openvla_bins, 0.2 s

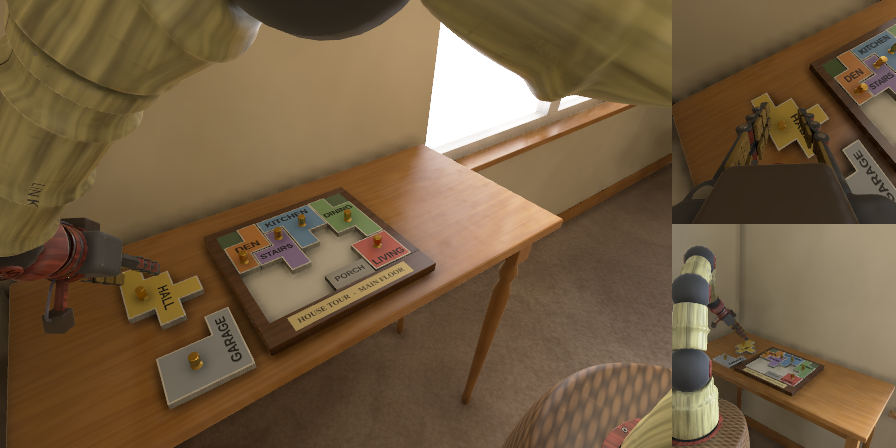R -330 74 648, -1 22 97, 100 -5 2, 45. Camera 526, -2 -79 -61

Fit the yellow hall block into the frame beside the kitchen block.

126 141 136 128 126 126 87
